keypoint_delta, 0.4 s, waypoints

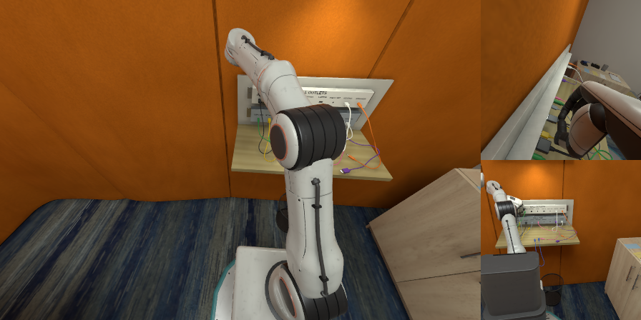R 149 377 683, 7 96 28, 99 -3 -15, 0, tips 22 58 153, 26 77 158, 9 63 90, -15 61 80, -31 59 73. Base. Camera 1418, 0 74 67, 100 0 0

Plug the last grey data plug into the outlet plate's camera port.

R501500510499500500499500500t505516491i504480487m500501499r500500500l501500500 B500500500
